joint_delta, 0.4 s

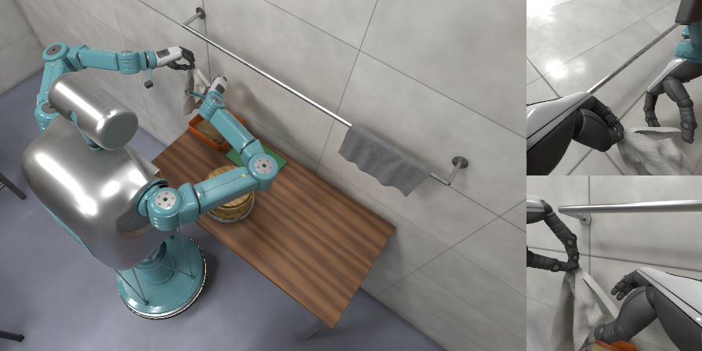R joints 87 28 -82 109 35 -55 104, 534 48 327, 17 65 -74, 98 0 22, 61, tips 15 9 125, 21 86 126, 4 85 126. L joints 82 56 -68 130 29 -54 62, 527 129 396, 58 -27 -77, -70 32 -64, 0, tips 16 -44 122, 21 -52 124, 4 -54 125. Torso joints 366. Base. Camera -149 -666 1372, 42 27 -87, 61 -79 6

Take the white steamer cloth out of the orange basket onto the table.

R484468486472466506517501t500499500i501500500m500501500 L499500500500498501501500t502489495i499508497m501505498 T501
